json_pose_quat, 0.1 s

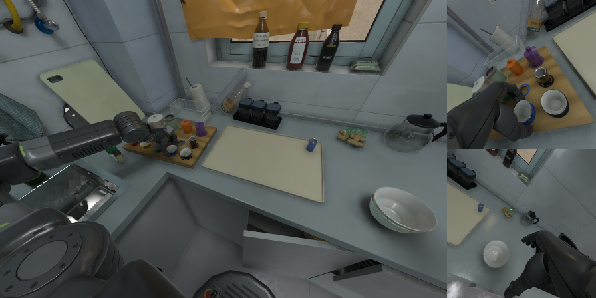R 443 -255 1055, 0 0 -100, 100 0 0, 96, tips 15 -12 123, 21 106 124, 4 106 125, -13 107 122, -28 104 102. L 397 504 842, 1 -1 -100, -90 -43 0, 56, tips 15 -12 125, 24 -82 126, 7 -82 126, -10 -42 57, -22 -41 52. Base. Head 32 37. Camera 144 46 1273, 58 42 -70, 52 -85 -8
{"right": {"position": [0.443, -0.255, 1.055], "rotation": [0.001, -0.707, -0.707, 0.001], "gripper": 0.096, "thumb": [0.015, -0.012, 0.123], "index": [0.021, 0.106, 0.124], "middle": [0.004, 0.106, 0.125], "ring": [-0.013, 0.107, 0.122], "little": [-0.028, 0.104, 0.102]}, "left": {"position": [0.397, 0.504, 0.842], "rotation": [0.002, 0.844, -0.536, 0.004], "gripper": 0.056, "thumb": [0.015, -0.012, 0.125], "index": [0.024, -0.082, 0.126], "middle": [0.007, -0.082, 0.126], "ring": [-0.010, -0.042, 0.057], "little": [-0.022, -0.041, 0.052]}, "base": [0.000, 0.000, 0.000], "head": [0.550, 0.644]}

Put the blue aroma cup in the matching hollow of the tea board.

{"left": {"position": [0.398, 0.504, 0.843], "gripper": 0.060, "thumb": [0.015, -0.009, 0.125], "index": [0.024, -0.085, 0.126], "middle": [0.007, -0.085, 0.126], "ring": [-0.010, -0.041, 0.063], "little": [-0.021, -0.040, 0.057]}}
